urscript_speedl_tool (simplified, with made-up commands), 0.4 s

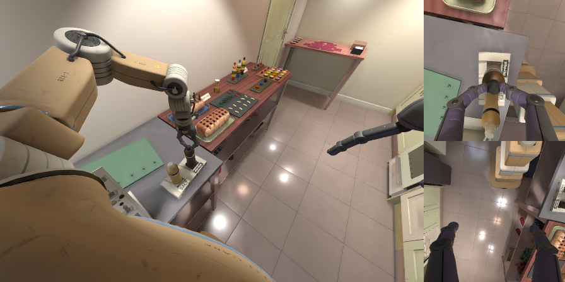R 324 236 148, 0 100 0, -87 0 50, 126, tips 0 -74 146, 0 74 147. L -105 497 411, 0 100 0, 89 0 -45, 17, tips 0 16 145, 0 -18 145. Base. Head 30 48. Camera 675, 0 75 67, 100 0 0

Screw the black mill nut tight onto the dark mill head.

right: speedl(in_tool([0.000, 0.000, 0.000, 0.00, 0.00, 0.00]), a=5)
right: rq_move(0)
right: set_thumb([0.000, 0.000, 0.000])
right: set_index([0.000, 0.000, 0.000])
left: speedl(in_tool([0.001, -0.002, 0.000, 0.00, 0.00, 0.10]), a=5)
left: rq_move(251)
left: set_thumb([0.000, 0.000, 0.000])
left: set_index([0.000, 0.000, 0.000])
set_base([0.000, 0.000, 0.000])
set_head([0.00, 0.00])
